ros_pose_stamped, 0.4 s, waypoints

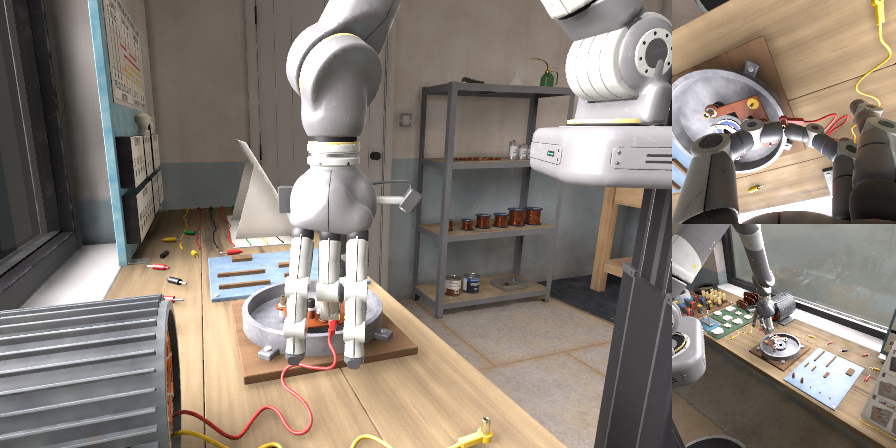R 452 327 70, 0 0 -100, -14 99 0, 1, tips 0 -14 158, 30 95 177, 0 10 160, -30 94 176. Base. Camera 339 792 286, 22 -95 -22, -97 -23 0
pose: {position: {x: 0.4523, y: 0.3270, z: 0.0705}, orientation: {x: -0.072, y: 0.997, z: -0.002, w: 0.000}}
gripper: {position: 0.0007}
thumb: {thumb_x: 0.0000, thumb_y: -0.0136, thumb_z: 0.1576}
index: {index_x: 0.0303, index_y: 0.0947, index_z: 0.1765}
middle: {middle_x: 0.0000, middle_y: 0.0104, middle_z: 0.1599}
ring: {ring_x: -0.0303, ring_y: 0.0944, ring_z: 0.1758}
base: {forward: 0.0000, left: 0.0000, turn_left: 0.000}

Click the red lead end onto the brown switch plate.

pose: {position: {x: 0.4979, y: 0.3154, z: 0.0830}, orientation: {x: -0.253, y: 0.968, z: -0.001, w: 0.000}}
gripper: {position: 0.0003}
thumb: {thumb_x: 0.0000, thumb_y: -0.0100, thumb_z: 0.1552}
index: {index_x: 0.0303, index_y: 0.0945, index_z: 0.1766}
middle: {middle_x: 0.0000, middle_y: 0.0040, middle_z: 0.1565}
ring: {ring_x: -0.0303, ring_y: 0.0945, ring_z: 0.1757}
base: {forward: 0.0001, left: 0.0001, turn_left: 0.000}
